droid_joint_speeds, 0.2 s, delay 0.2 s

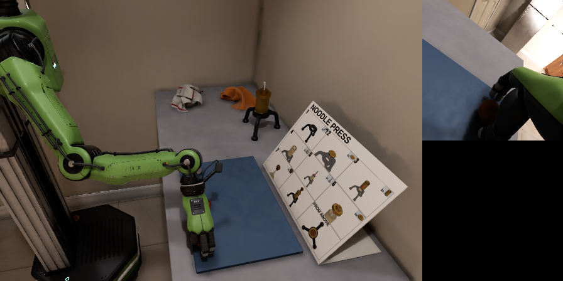R joints 25 40 67 -89 77, 487 -582 41, 0 0 -100, -5 -100 0, 60, tips 15 10 124, 23 85 126, 6 85 125, -10 41 66. Torso joints 745. Base. Camera 369 -1029 701, 24 78 -58, 96 -29 0

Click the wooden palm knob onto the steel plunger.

[0.01, -0.01, -0.02, 0.00, 0.01, 0.43, -0.001, 0.022, 0.000, 0.000, -0.018, 0.000, 0.000, -0.019, 0.000, 0.000, 0.000, 0.000, 0.000, 0.000, 0.000, 0.00]
